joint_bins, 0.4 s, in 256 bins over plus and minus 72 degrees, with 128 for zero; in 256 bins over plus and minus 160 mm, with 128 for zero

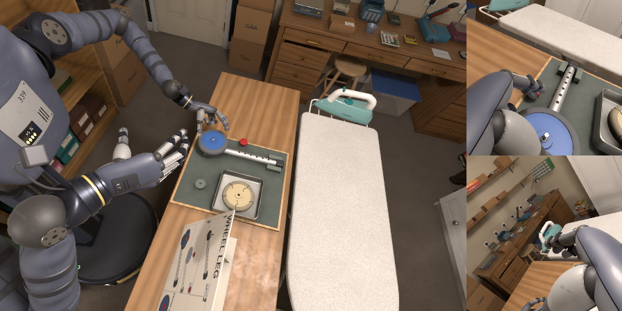R joints 40 27 -7 136 -113 76 -96, 439 -59 491, -2 96 -27, 100 4 7, 96, tips 15 -12 123, 21 106 124, 4 106 125, -13 107 122, -28 104 102. L joints 32 70 -65 113 -4 -27 141, 536 260 125, 40 -67 -62, -86 -51 0, 96, tips 16 10 124, 24 -102 125, 6 -104 125, -10 -41 69, -21 -39 62. Torso joints 797. Camera 576 -346 888, 5 55 -83, 99 8 11

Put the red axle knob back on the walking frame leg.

128 128 128 128 128 128 128 255 128 128 128 128 128 128 128 128 128 128 128 128 128 128 128 164 120 105 119 173 108 82 154 128 114 128 128 135 128 128 140 128 128 128 128 128 128 128 128
